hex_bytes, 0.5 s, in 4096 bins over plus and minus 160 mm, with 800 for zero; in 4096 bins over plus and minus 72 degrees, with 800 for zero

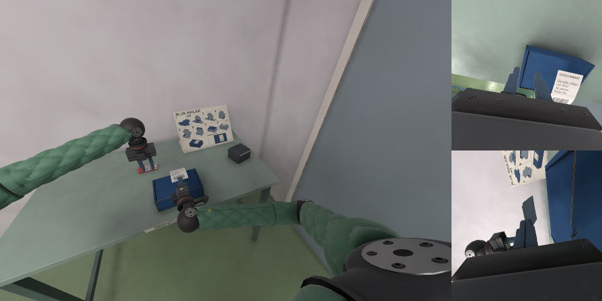R -211 526 492, -39 0 92, 0 100 1, 0. L -369 490 536, 0 100 0, 91 0 42, 30. Base. Camera 1527, 0 58 81, 100 0 0

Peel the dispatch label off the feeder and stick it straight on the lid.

7F395B831800800800FF67FA9C38AF800800800BB18007FE7FF
